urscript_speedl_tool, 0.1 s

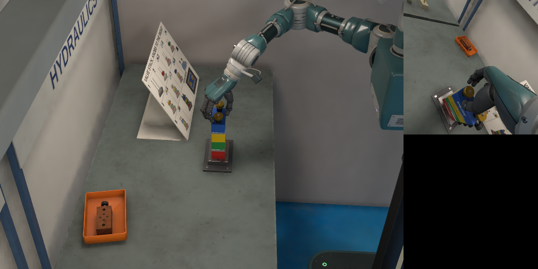R 43 1123 1463, 0 100 0, -89 0 -45, 45, tips 15 17 124, 23 76 125, 7 77 125, -10 42 64, -21 39 58. Base. Camera 1334, -1 64 77, 100 1 0

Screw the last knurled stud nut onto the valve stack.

speedl(in_tool([0.006, 0.003, -0.002, -0.06, 0.01, -0.06]), a=5)
rq_move(138)
set_thumb([0.000, 0.000, 0.000])
set_index([0.000, 0.000, 0.000])
set_middle([0.000, 0.000, 0.000])
set_ring([0.000, -0.012, -0.004])
set_little([0.000, 0.000, 0.000])
set_base([0.000, 0.000, 0.00])
